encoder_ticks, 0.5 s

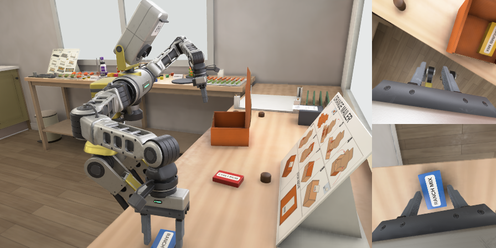R joints 102 87 -105 57 -96 85 -111, 317 -710 24, -2 -14 -99, -99 15 0, 64. L joints 133 43 -116 124 -71 75 -107, 371 150 133, 17 0 -98, 0 -100 0, 40. Torso joints 283. Base. Camera 443 -1181 466, -12 94 -33, 99 12 -4
3210,3042,859,2697,959,3020,783,64,3562,2537,725,3458,1236,2905,828,40,283,0,0,2048

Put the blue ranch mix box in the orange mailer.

3194,3041,851,2696,972,3000,784,61,3562,2537,725,3458,1236,2905,828,40,283,0,0,2048
